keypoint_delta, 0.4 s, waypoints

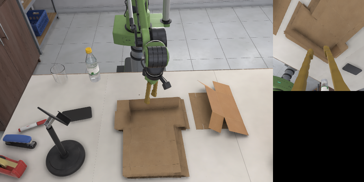R 26 766 696, -8 99 14, -62 6 -78, 36. Camera 917, -3 72 69, 100 5 0

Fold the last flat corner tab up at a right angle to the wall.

R575509543486504485533500463
